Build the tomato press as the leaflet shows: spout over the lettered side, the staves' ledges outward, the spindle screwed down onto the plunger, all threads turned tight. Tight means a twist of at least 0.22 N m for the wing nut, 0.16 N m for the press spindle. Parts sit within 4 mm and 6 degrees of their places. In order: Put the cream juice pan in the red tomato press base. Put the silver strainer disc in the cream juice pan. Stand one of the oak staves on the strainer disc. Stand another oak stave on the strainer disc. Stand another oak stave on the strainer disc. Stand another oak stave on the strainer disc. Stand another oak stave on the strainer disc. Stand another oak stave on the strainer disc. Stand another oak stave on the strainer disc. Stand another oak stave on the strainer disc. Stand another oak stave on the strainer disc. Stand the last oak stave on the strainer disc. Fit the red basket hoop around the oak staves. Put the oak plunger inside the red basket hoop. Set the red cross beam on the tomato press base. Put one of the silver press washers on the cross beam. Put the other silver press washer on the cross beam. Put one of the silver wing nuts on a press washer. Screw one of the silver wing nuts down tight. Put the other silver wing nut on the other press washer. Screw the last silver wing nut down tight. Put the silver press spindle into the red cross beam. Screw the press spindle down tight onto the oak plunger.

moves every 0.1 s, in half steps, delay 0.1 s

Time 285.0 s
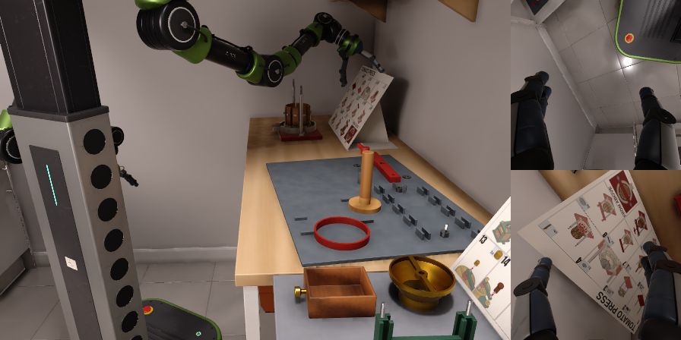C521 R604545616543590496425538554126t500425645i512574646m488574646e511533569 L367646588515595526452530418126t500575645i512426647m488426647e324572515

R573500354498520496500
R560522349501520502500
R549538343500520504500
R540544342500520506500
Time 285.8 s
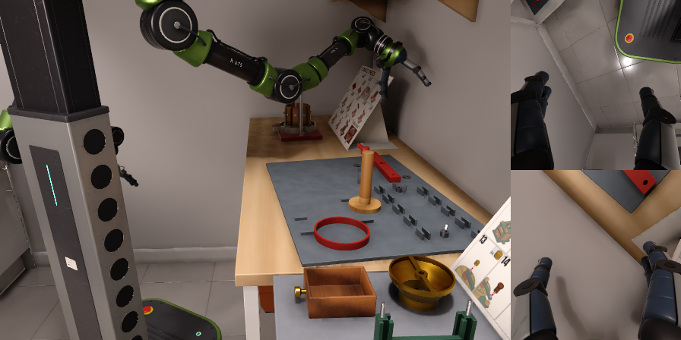C521 R623555563538592487438536570126t500425645i512574646m488574646e521545545 L367646588515595526452530418126t500575645i512426647m488426647e324572515

R499550338502522510500
R493548338504522509500
R484546338504520509500
R476548339505520507500
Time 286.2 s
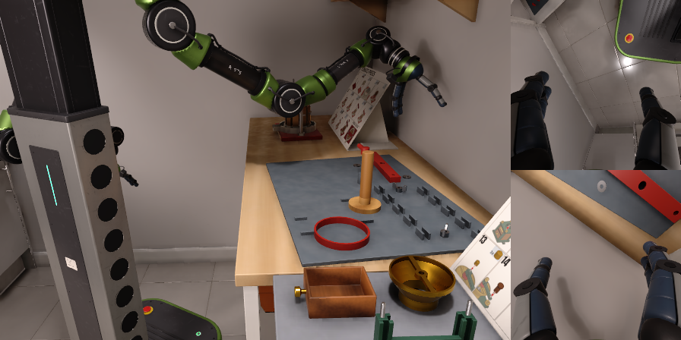C521 R623563539532594484445532577126t500425645i512574646m488574646e521551535 L367646588515595526452530418126t500575645i512426647m488426647e324572515

R468548340506522508500
R460548341506522508500
R451544343506522508500
R443544344505522507500
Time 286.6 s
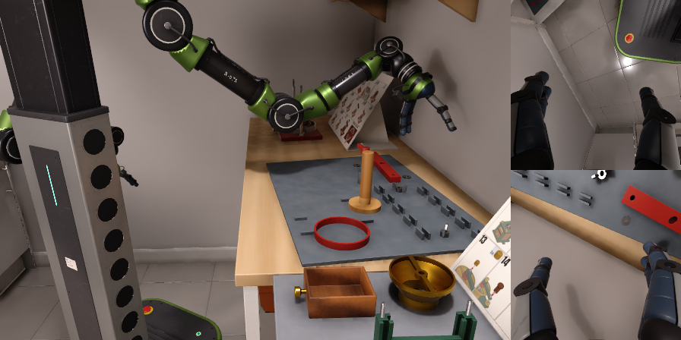C521 R618573507524596484455525586126t500425645i512574646m488574646e518560518 L367646588515595526452530418126t500575645i512426647m488426647e324572515

R436542347507522506500
R428542350507522506500
R419538354507522506500
R412538357506522504500
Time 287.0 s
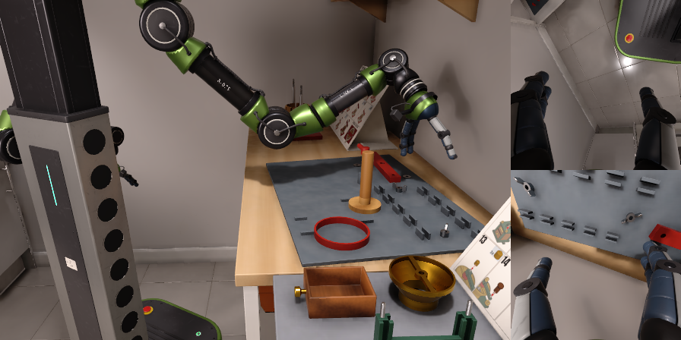C521 R608579484519597485464521591126t500425645i512574646m488574646e513565509 L367646588515595526452530418126t500575645i512426647m488426647e324572515

R403536363508524503500
R397536368508524503500
R389534375510524502500
R381532383510524502500
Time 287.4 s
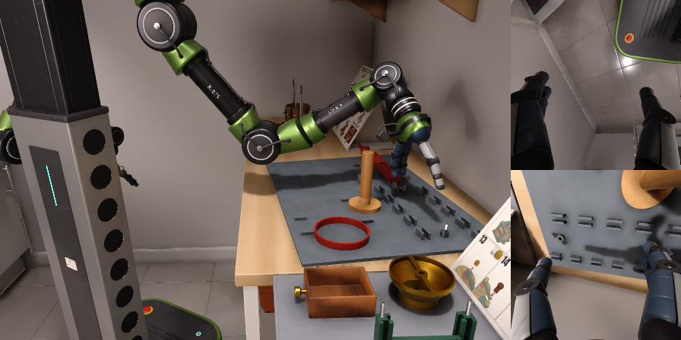C521 R590587457515598488479515597126t500425645i512574646m488574646e501574496 L367646588515595526452530418126t500575645i512426647m488426647e324572515

R371530398510524504500
R363526416511524506500
R358520451512520512500
R363514484514516518500
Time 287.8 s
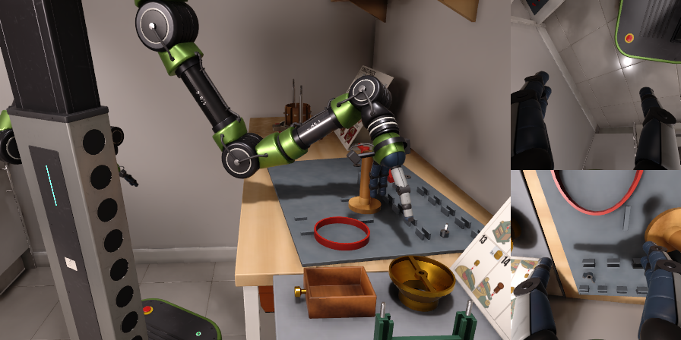C521 R568592440512599493492508599126t500425645i512574646m488574646e489580491 L367646588515595526452530418126t500575645i512426647m488426647e324572515

R388506508512510519500
R419500519510504518500
R454498515
R480498510503500507500
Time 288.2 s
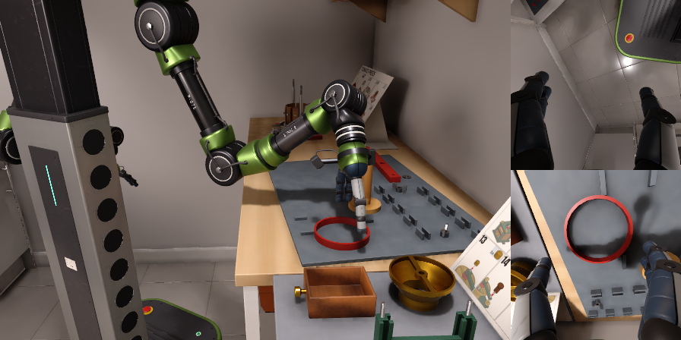C521 R549594441502600499497501600126t500425645i512574646m488574646e482583492 L367646588515595526452530418126t500575645i512426647m488426647e324572515

hold
hold
hold
hold
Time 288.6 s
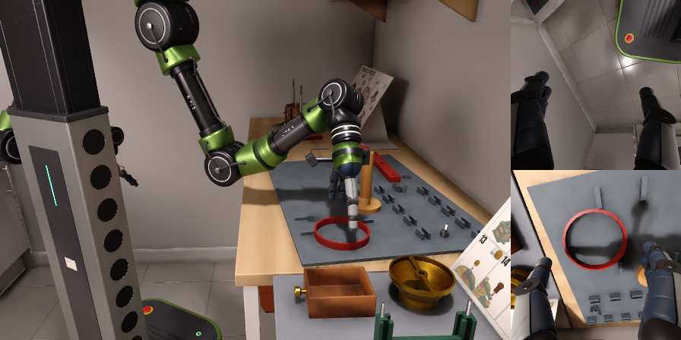C521 R548594442500600500498500600126t500425645i512574646m488574646e482583492 L367646588515595526452530418126t500575645i512426647m488426647e324572515

hold
R496498502
R495498504
hold
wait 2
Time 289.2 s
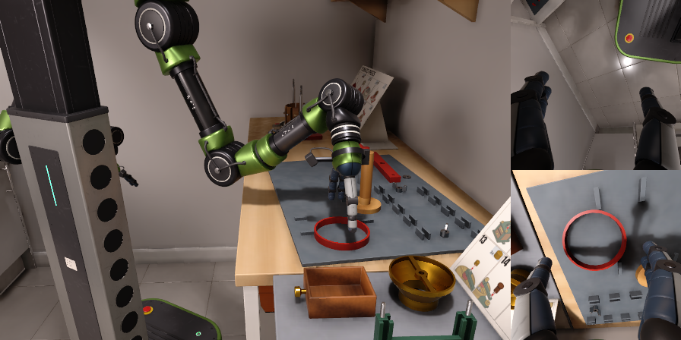C521 R548594442500600500497500600126t500425645i512574646m488574646e482583492 L367646588515595526452530418126t500575645i512426647m488426647e324572515

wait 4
R497508499
R496520500
R495536498499500498500
R495544498
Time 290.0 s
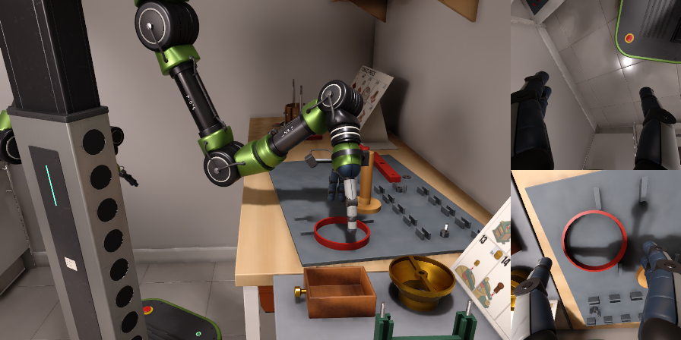C521 R548596442499600500497500600126t500425645i512574646m488574646e480584493 L367646588515595526452530418126t500575645i512426647m488426647e324572515

R495548498
R496544500
R497532499
R498520501
